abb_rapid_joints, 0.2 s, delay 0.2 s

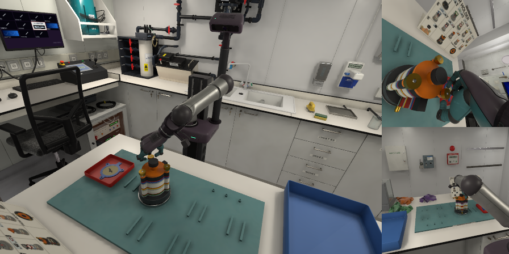R joints -64 49 -72 83 12 56 29, 585 77 164, -19 -28 -94, 85 -53 -1, 20, tips 17 22 106, 17 72 108, 6 44 74, -9 40 66, -21 39 59. Torso joints 695. Base. Camera 1087 473 661, -81 -35 -47, -43 90 6
MoveAbsJ [-63.8,49.1,-72.4,83.2,12.0,56.3,28.7], vmax, fine, tool0;
g_MoveTo 20.5;
Set_thumb [16.7,22.2,106.3];
Set_index [16.8,71.7,107.7];
Set_middle [6.3,43.7,73.9];
Set_ring [-9.5,39.9,66.4];
Set_little [-21.4,39.4,59.3];
Set_torso [694.5];
Set_base [0.0,0.0,0.0];

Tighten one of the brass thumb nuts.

MoveAbsJ [-62.4,31.9,-61.6,96.8,8.4,31.2,-0.1], vmax, fine, tool0;
g_MoveTo 19.0;
Set_thumb [17.1,22.5,106.5];
Set_index [16.2,71.6,108.0];
Set_middle [6.3,43.7,74.0];
Set_ring [-9.5,40.0,66.6];
Set_little [-21.3,39.4,59.3];
